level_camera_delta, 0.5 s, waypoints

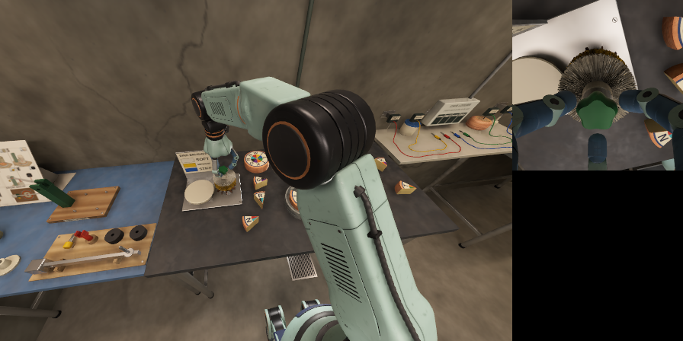R -127 468 446, 0 100 0, 76 0 -65, 43, tips 0 -30 147, 26 15 147, -26 15 146. Base. Camera 628, 0 73 68, 100 0 0

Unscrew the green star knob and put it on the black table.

R500500500500500500489t500505500i495497500m504498500 B500500500
